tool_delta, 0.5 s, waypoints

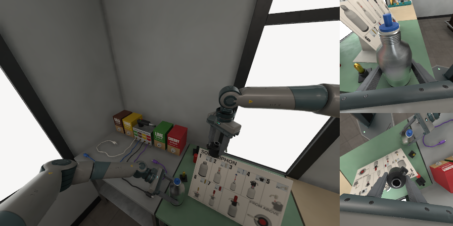R 219 409 391, 1 100 1, -47 0 88, 55. L 44 717 342, 83 50 -23, -26 0 -96, 85. Base. Camera 776, 0 49 87, 100 0 0

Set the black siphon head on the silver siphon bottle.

R647535507499501395490 L500500500500500500490 B500500500
